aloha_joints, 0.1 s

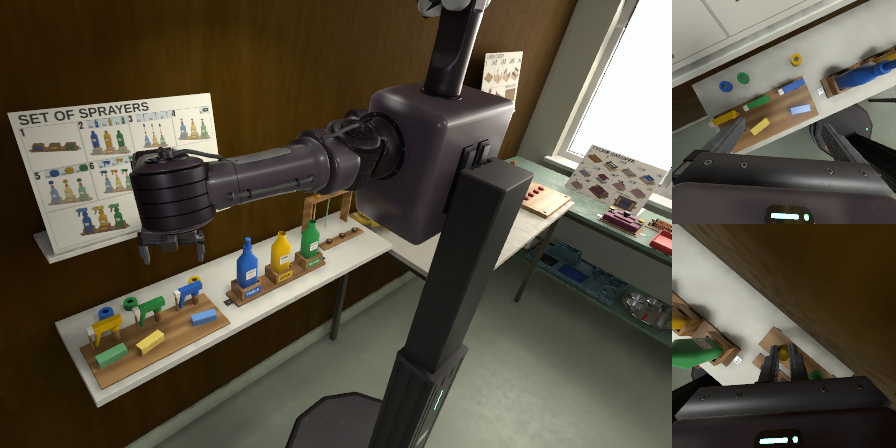R joints 89 45 -119 85 -41 3 86, 571 -220 994, 23 23 -94, 70 -71 -1, 14. L joints 104 88 -123 110 -57 -3 80, 423 397 1050, 23 -13 -97, -50 -87 0, 110. Torso joints 919. Base. Camera -351 731 1691, 55 -65 -53, -70 -70 13
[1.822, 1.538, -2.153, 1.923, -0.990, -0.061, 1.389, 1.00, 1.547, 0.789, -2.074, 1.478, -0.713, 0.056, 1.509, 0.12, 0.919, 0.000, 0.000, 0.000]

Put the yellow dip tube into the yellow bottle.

[1.818, 1.537, -2.156, 1.921, -0.983, -0.063, 1.388, 1.00, 1.649, 0.827, -2.073, 1.554, -0.790, 0.077, 1.543, 0.00, 0.921, 0.000, 0.000, 0.000]
